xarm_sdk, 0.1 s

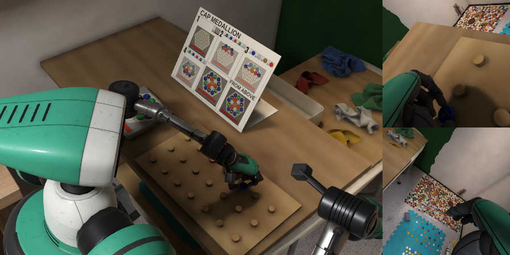R 409 -422 1225, 0 0 -100, 100 0 0, 96, tips 15 -12 123, 21 106 124, 4 106 125, -13 107 122, -28 104 102. L 515 -38 888, -3 1 -100, -93 37 3, 13, tips 18 -27 107, 17 -65 108, 7 -44 67, -10 -41 60, -21 -40 54. Base. Camera -70 -586 1914, 41 58 -70, 82 -57 0
right.set_servo_cartesian([409.2, -422.5, 1224.8, 179.9, -0.2, 90.0])
right.set_gripper_position(850)
right.move_thumb(14.9, -12.0, 123.1)
right.move_index(21.1, 105.6, 124.2)
right.move_middle(3.9, 106.3, 125.3)
right.move_ring(-12.5, 106.7, 121.6)
right.move_little(-28.2, 104.4, 102.2)
left.set_servo_cartesian([515.0, -37.7, 888.0, 178.5, -0.3, -111.8])
left.set_gripper_position(112)
left.move_thumb(17.8, -26.9, 106.9)
left.move_index(17.4, -65.2, 108.1)
left.move_middle(6.6, -43.9, 66.9)
left.move_ring(-9.8, -41.0, 59.8)
left.move_little(-21.5, -40.5, 53.7)
base.move(0.0, 0.0, 0.0)

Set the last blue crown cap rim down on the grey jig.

right.set_servo_cartesian([409.0, -421.8, 1225.1, 179.9, -0.1, 90.0])
left.set_servo_cartesian([492.0, 0.5, 887.6, 178.5, -0.3, -111.8])
left.set_gripper_position(0)
left.move_thumb(17.4, -29.0, 105.3)
left.move_index(18.7, -60.8, 106.6)
left.move_middle(6.6, -43.9, 66.8)
left.move_ring(-9.9, -41.3, 59.6)
left.move_little(-21.1, -40.4, 53.6)
base.move(0.1, 0.2, 0.0)
